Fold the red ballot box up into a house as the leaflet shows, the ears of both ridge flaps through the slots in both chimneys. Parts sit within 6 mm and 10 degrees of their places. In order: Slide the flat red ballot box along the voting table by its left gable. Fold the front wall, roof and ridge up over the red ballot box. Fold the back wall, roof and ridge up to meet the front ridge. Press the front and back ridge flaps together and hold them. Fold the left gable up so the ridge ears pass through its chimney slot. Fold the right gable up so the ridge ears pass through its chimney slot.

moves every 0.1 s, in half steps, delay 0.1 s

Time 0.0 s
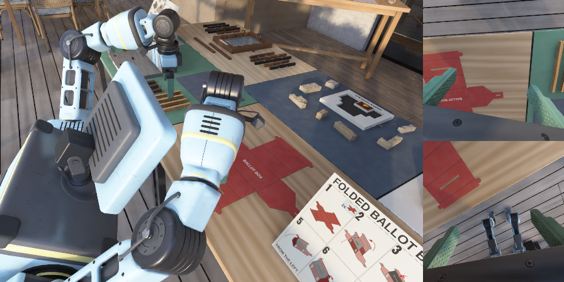C541 R512627373500600501522501403110e490608308 L471623462501600500478500597110e399597468

hold
B499502499
B496508497
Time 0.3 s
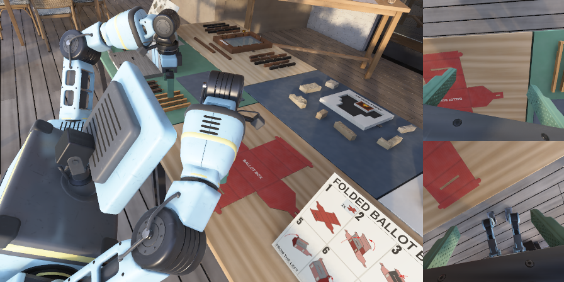C541 R512627373500600501522501403110e490608308 L471623462501600500478500597110e399597468

B491515495
B487522493
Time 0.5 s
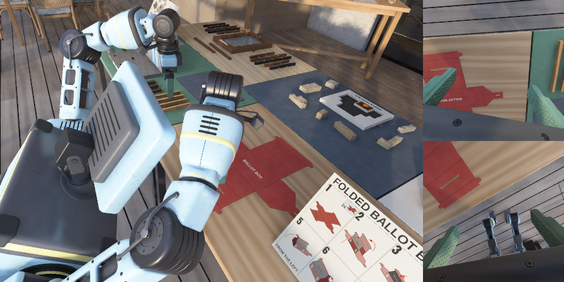C541 R511627374500600501522501402110e489608308 L470623462501600500478500598110e399597469

B484528491
B483531490
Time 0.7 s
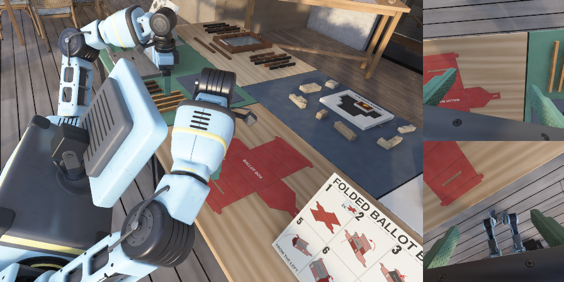C541 R507627377500600501521501402110e485608311 L467623466501600500479500598110e396597473

B482533489
B483532489
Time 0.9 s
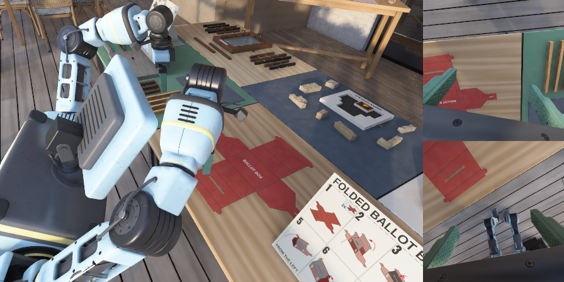C541 R502627381500600501519501402110e479608316 L463623471501600500481500598110e393597479

B484529490
B486524492
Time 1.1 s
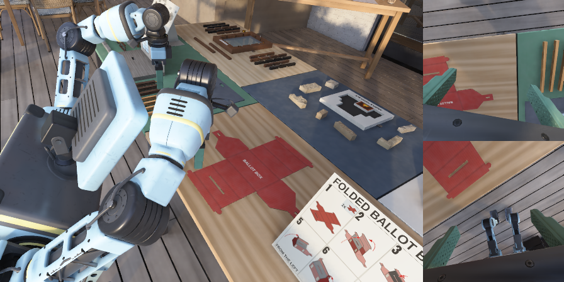C541 R496627387501600501517501401110e470608322 L459623477501600500483500599110e389597487

B490518494
B494511496
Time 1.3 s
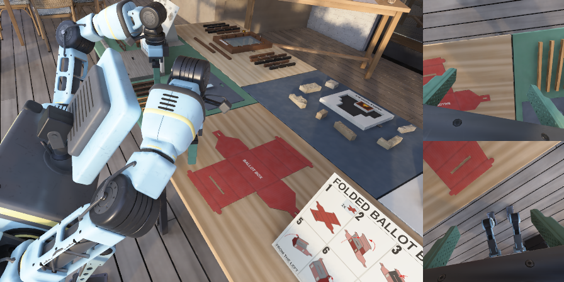C541 R493627389501600501516500401110e468608324 L458623479501600500484500599110e387597490

hold
hold
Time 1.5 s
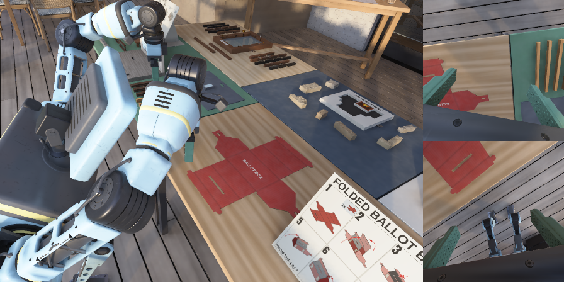C541 R492627390501600501516500401110e466608326 L457623481501600500484500599110e386597492

hold
hold
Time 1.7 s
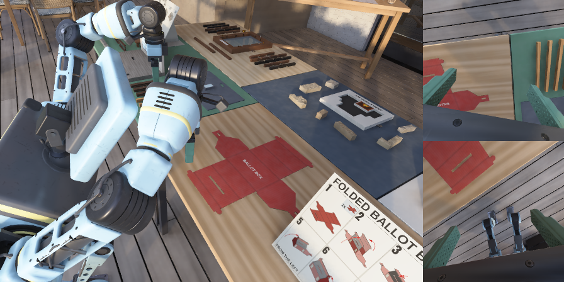C541 R492627389501600501516501401110e466608326 L457623480501600500484500599110e386597492

hold
hold
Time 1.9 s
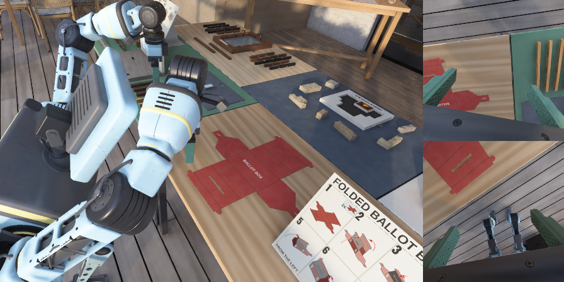C541 R492627389501600501516501401110e466608326 L457623480501600500484500599110e386597492

hold
hold
R498492500e500496500 L498492500e500496504
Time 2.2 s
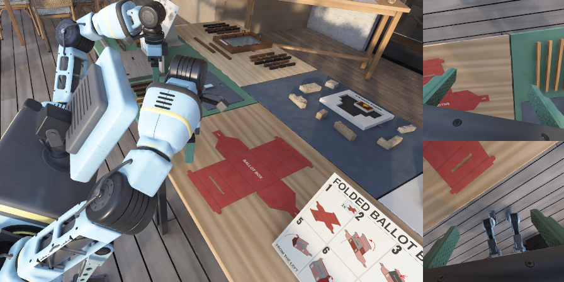C541 R492627389501600501516501401110e466608326 L457623480501600500484500599110e386597492

R496476500e496480502 L496476500e499486508
R496460500500500498500e490464503 L496460500500500498500e501472508
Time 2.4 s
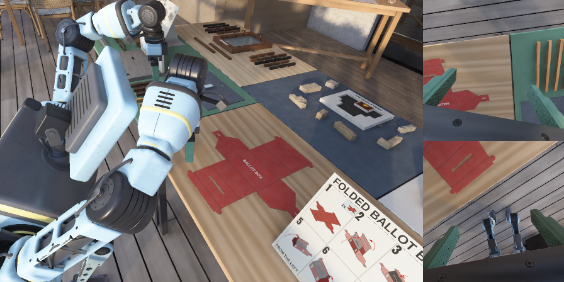C541 R492626389500600501516501401110e466608326 L457622480501600500484500599110e386596492

R498452500e487456507 L498452500e502464502
R502452500e487456509 L502452500e506462499
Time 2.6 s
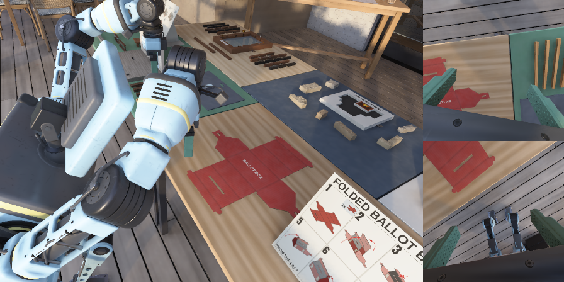C541 R492620389501600501516500401110e465604326 L456617480502600500484500599110e386593493

R504460500e489460507 L504460500e506462501
R504474500500500502500e496466502 L504474500500500502500e504466504
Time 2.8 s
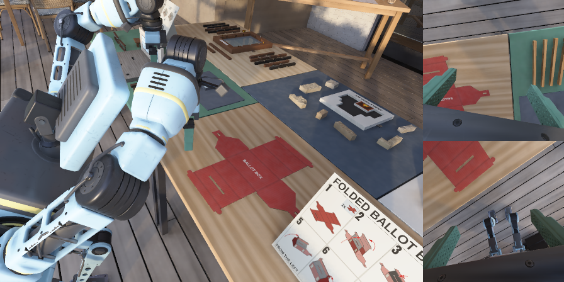C541 R492615389501600501516501401110e463599327 L457611480502600500484500599110e387589493

Re502482498 Le503482506
R502500500 L502500500
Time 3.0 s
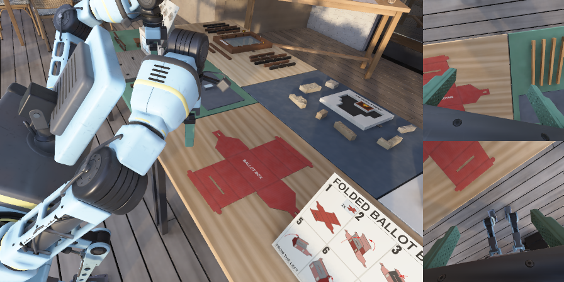C541 R492613389501600501516500401110e463595327 L457609480501600500484500599110e387585493

hold
hold
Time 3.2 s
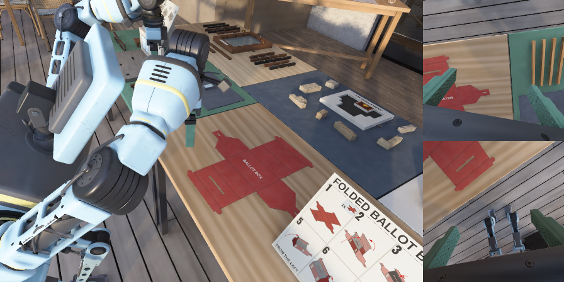C541 R492613389500600501516501401110e463595327 L457610480501600500484500599110e387585494

hold
R499506512523518508480 L503516532538496485460
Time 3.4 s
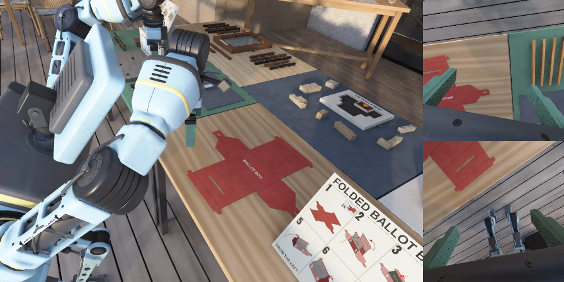C541 R492613389500600501516501401110e463595327 L457609480501600500484500599110e387585494

R500512524549536517500 L508532567577494475460
R500516524556544521500 L504540583588508478460
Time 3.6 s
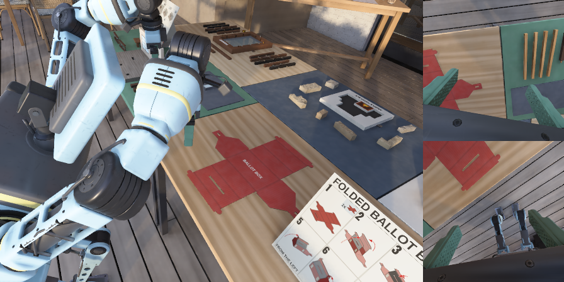C541 R492614392496598518503518402090e466597320 L458613488510596527480475595091e383584493

R498516524556546523500 L501548591586526488467
R495520528554546527500 L501560593575548497500
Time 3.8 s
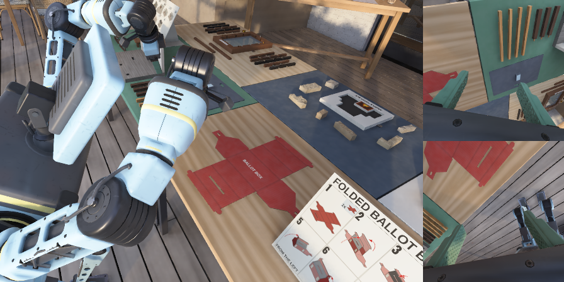C541 R492616394493592539484537409090e470602310 L458618497518582555486447584070e378586495

R492520523551544531500e519550409 L504564585564564506500
R492518517545540532500 L510562565549570509500
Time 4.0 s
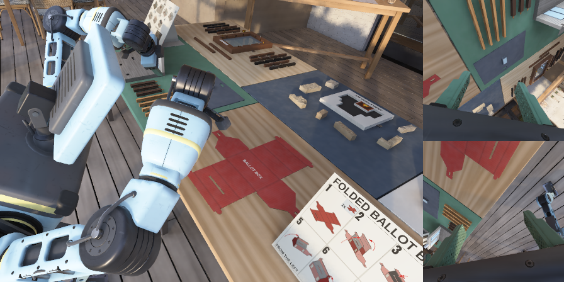C541 R492618397492585553470548418090e471605306 L459623505527570566500432573067e375589498

R491516511539534532500 L516558548537568508500
R491518509535530531500 L521554536527562507500
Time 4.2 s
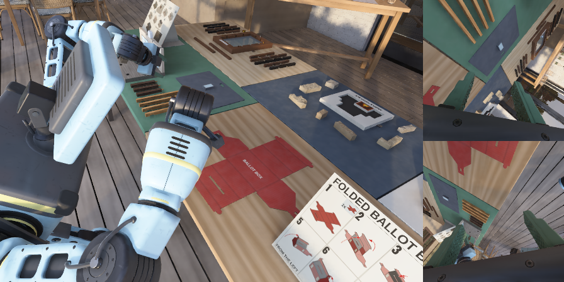C541 R491620398491574567453556432090e472610297 L460630511543560568520421558058e369599506

R491516505531524531500 L530550523520554506500e475618548
R492514501529520531500 L537548512516548505500e478578524
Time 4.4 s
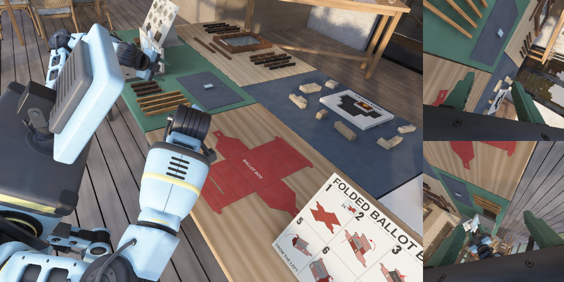C541 R490622399491563577439558445090e473615290 L463636515556555562533417544058e365615514

R490514497529518533500 L541548508514546505500e470530503
R489518493536520542500 L560560502509550495500e474516498
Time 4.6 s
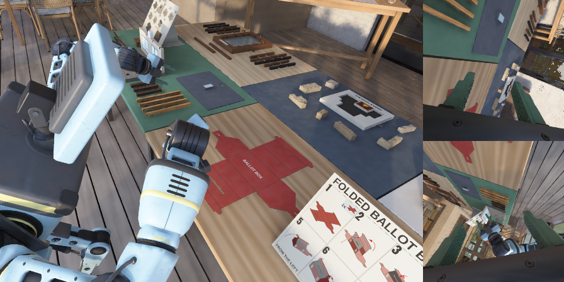C541 R489623399490553584429555456090e473620285 L467641515565553554542415533058e363624517

R485522489543522550500 L583570496507552485500
R486524481545520554500 L608572486514548479500
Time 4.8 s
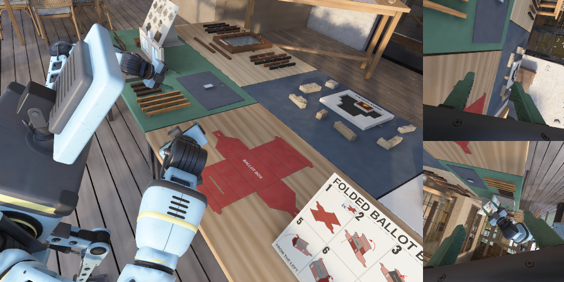C541 R487625398489538592418548470090e473627280 L475648515576549542544413521058e360625517

R486522475547518555500 L623566477526542478500
R487524469547516555500 L631558470542540480500
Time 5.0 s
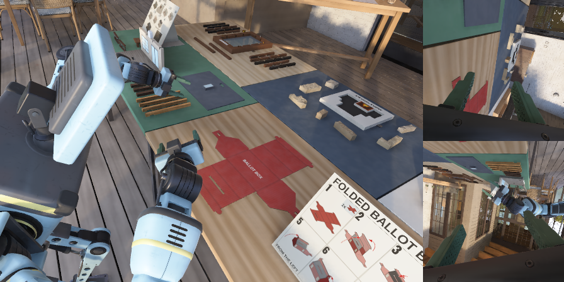C541 R485627396490520598407534484090e471636272 L487655513586540531540409507058e364632519

R486526460545514556500 L634548464556540477500e602654506
R485528450538512562500 L633540458563544468500
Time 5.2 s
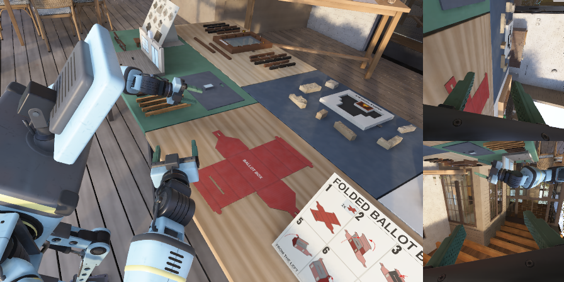C541 R484631391495496600401510496090e466652264 L505662508595525521529407478058e380656522

R485530442532508565500 L627532452570546462500
R484536436524502569500 L613536452574546465500
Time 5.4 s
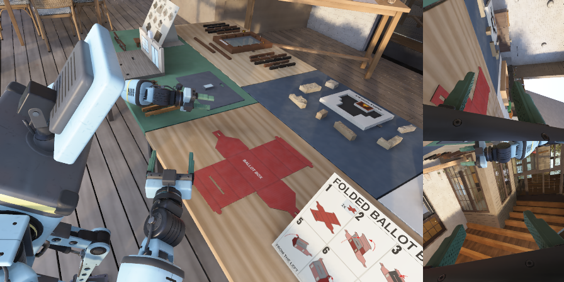C541 R482633386500486599400492499090e463658261 L516664504599511511515411458058e385663521

R484542432516496570500 L599536453577546469500
R483546430508490569500 L578538457580548479500
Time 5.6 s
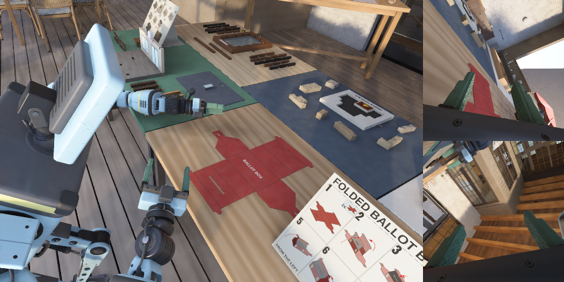C541 R481638379505478598406467497090e456668256 L528668498600498495495426433058e395673517

R479552428500484568500 L558540461581550492500
R477554427492480566500 L533536473576552505500e561446496
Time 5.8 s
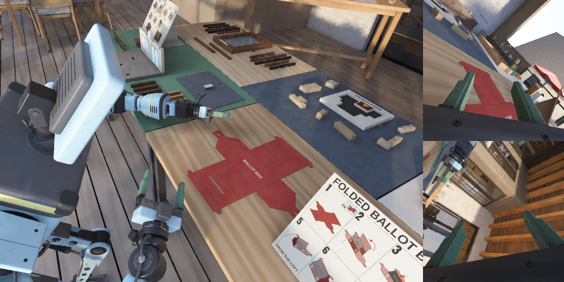C541 R479643371506478597418444493090e447672250 L536672493597496475476450417058e404676514

R477554429486476561500 L514540483571552517500
R478556434478478558500 L499546490569550531500
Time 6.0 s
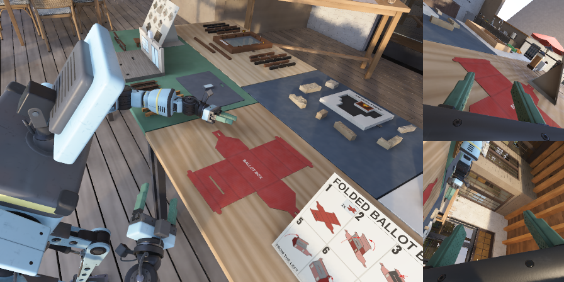C541 R476649363504483598435425489090e438670244 L539675489590507457461473412058e410670513

R482560438469482555500 L486540495566546540500
R481562442463488547500 L474534502568542551500
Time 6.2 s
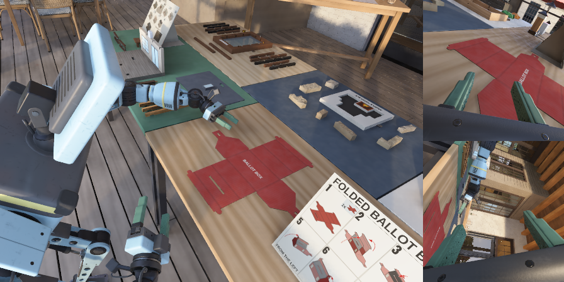C541 R474655356499492600453412492090e432663239 L538680488579530447447491416058e416663512

R481564448458490538500 L465532507569538559500
R486564455455490532500 L457526512571534561500
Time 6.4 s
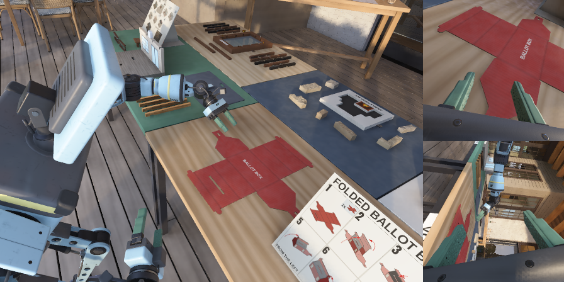C541 R471662350495505600469405503090e427656236 L535684489562558447435500424058e422655510

R489560463455492526500 L452520518572532563500
R492556473458494520500 L452514520574530565500
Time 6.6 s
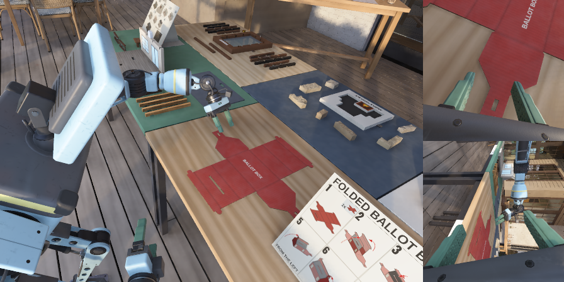C541 R470669345490521597480404518090e424652235 L530686491541582460426504432058e429647506

R496550482460492518500 L456508520574528565500
R499534488470494515500 L470502515556520547500
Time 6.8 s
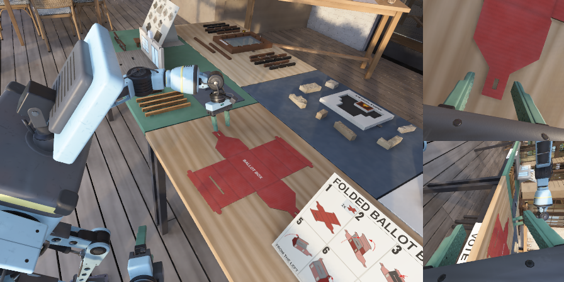C541 R469675343485534593486406532090e424652235 L525688493516597483419503441058e438640499

L487500505524510522500
hold
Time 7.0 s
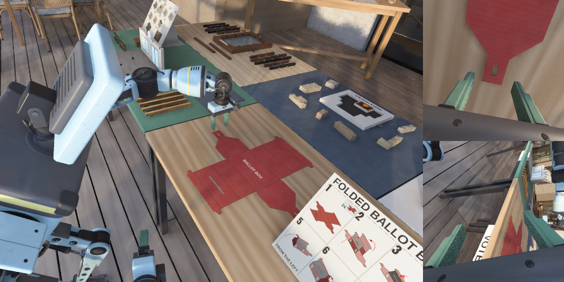C541 R469678341482541589490409540090e427654236 L523687495501600500416501446058e445637491

hold
L500502496500500500500
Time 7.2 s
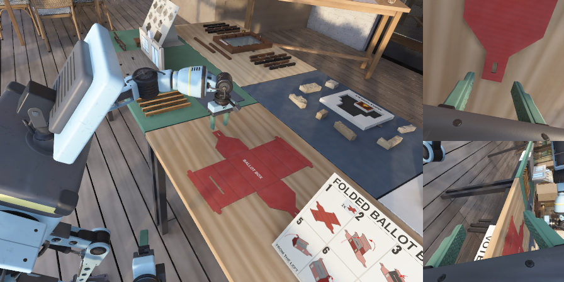C541 R469677342482542589490409541090e427654236 L522687495500600500415500447058e446636489

hold
R500502502 L500506500
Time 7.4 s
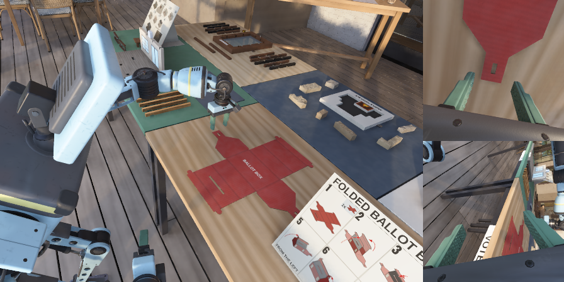C541 R469677342482542589490409540090e427654236 L522688495500600500415500447058e446636489

R498510504 L500528498
R495518508 L498548496
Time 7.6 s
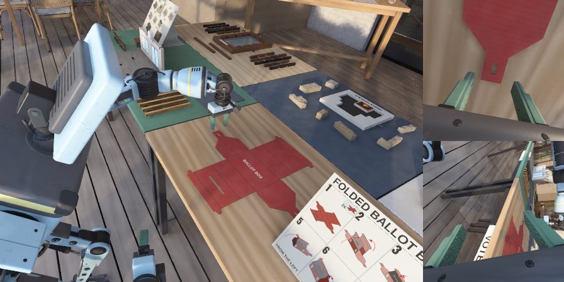C541 R469678342482542589490409540090e427654236 L522688495500600500415500447058e446637489

R495522508 L498548498
R493522507 L500534500
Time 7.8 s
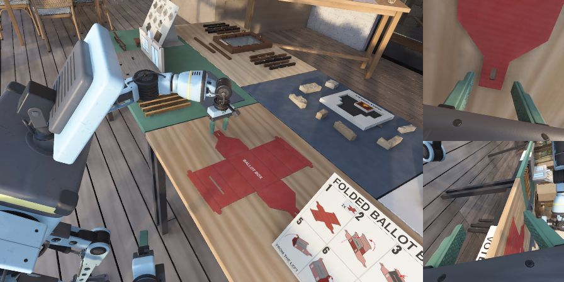C541 R469680343482542589490409540090e427655236 L522694494500600500415500447058e445639490

R493522507 L500520498
R495522508 L500510498500500500472
